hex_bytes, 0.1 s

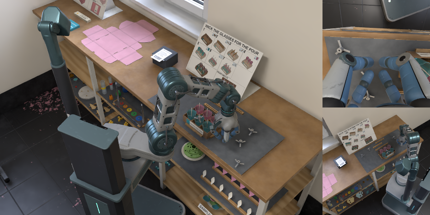R 242 1278 1094, -1 100 0, 3 0 100, 21, tips 0 -20 157, 21 0 158, 0 20 157, -20 0 157. Base. Camera 1385, -3 70 71, 100 4 0

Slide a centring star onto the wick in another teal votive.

7247028818177FE8D2DD6800800800800800800800800800800800800800800800
